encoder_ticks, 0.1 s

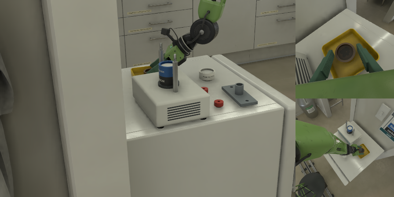R joints 16 49 114 -146 37 -12, 905 -327 38, 59 -52 -62, -67 -75 -1, 67. Torso joints 664. Base. Camera 1713 962 627, -47 -78 -42, -84 54 -4
2230,2604,3343,393,2468,1912,67,664,0,0,2048

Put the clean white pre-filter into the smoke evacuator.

2218,2573,3387,403,2476,1913,67,664,0,0,2048
